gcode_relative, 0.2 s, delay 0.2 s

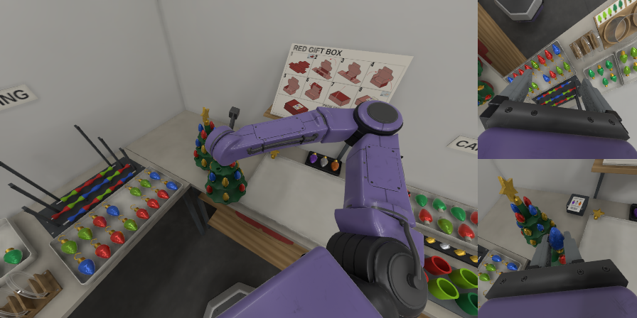R 530 -223 339, 70 -39 -60, -49 -87 -1, 27. L 475 400 425, 0 0 -100, 21 98 0, 94. Base. Head -28 46. Camera 121 -38 711, 61 -33 -72, -47 -88 0

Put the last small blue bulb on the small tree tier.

T1 G91 G1 X-1.6 Y10.9 Z-30.3 A-1.9 B-3.1 C0.2 S22.6
